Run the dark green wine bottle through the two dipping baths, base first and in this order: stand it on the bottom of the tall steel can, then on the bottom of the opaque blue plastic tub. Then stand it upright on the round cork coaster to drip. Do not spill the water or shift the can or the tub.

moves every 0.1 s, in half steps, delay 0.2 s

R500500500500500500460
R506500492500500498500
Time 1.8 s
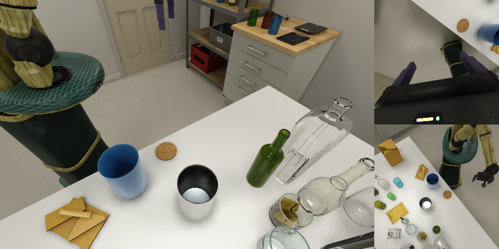C547 R483554421500600500481500402110e412467399

R513504482
R527508463498502494500
R544512445498502490500
R556516430498502486500
R562518420496502484500
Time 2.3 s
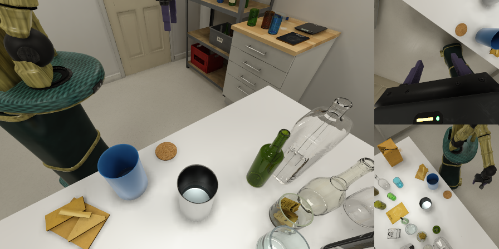C547 R489555413504600499480500402070e414468398

R564518416496502486500
R566518416496502484500
R568520418496502484500
R566520418496502484500
R566522418496502484500
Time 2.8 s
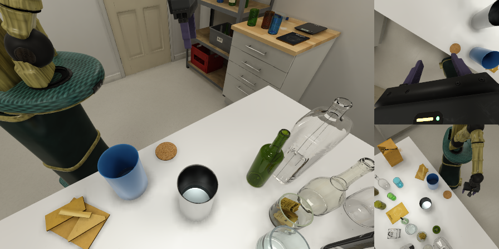C547 R507561390518598495478499402070e424472394

R566522418498502484500
R568522420498502484500
R568524420496502484500
R568524422496502484500
R568526422496502484500
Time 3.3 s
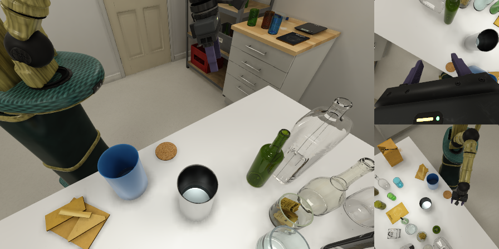C547 R526567367532594492476500403070e436479386

R568528424495502482500
R570530424495502482500
R568532428498502484500
R570536430498502484500
R568540438496502484500
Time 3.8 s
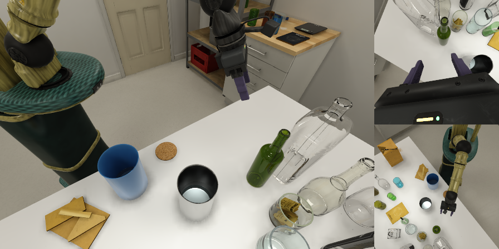C547 R544576346545588488474500403070e449491375

R562544448496502486500
R549538465498500488500
R533530481498500490500
R516516494
R506506502500500498500
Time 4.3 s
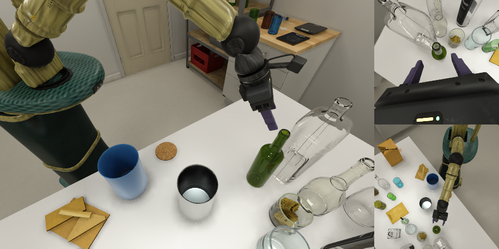C547 R559587333554582484473500404070e459505366

hold
hold
R506510498
R518524495
R532546493
R542562489
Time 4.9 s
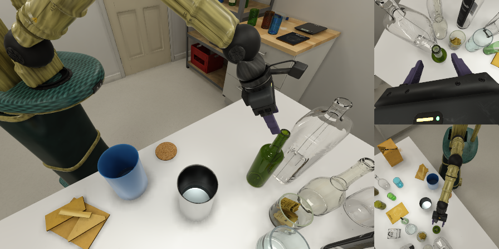C547 R561589333555582484473500404070e462509365

R542562489
R538554489
R528540491
R518526493
R508512498
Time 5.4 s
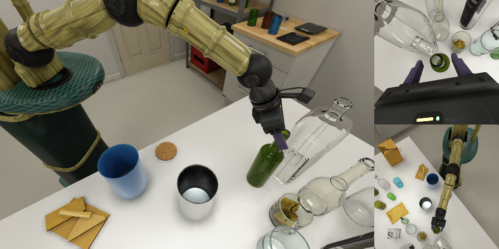C547 R572604330555582485473500404070e470529362

hold
R500498500
hold
R500500500500500500460
R500498500500500500460
